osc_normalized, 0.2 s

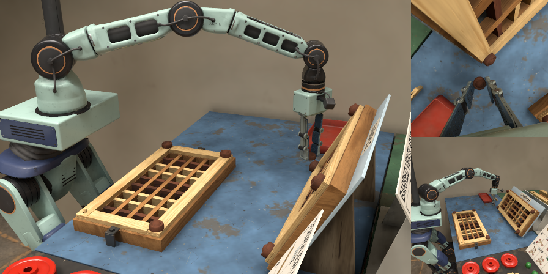R 655 292 72, 0 0 -100, -49 -87 0, 33. Base. Camera 941 -994 658, -40 83 -38, 91 42 -3

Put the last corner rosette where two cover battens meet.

[-0.139, -0.155, 0.146, 0.000, 0.000, 0.000, 1.00, 0.000, 0.000, 0.000]
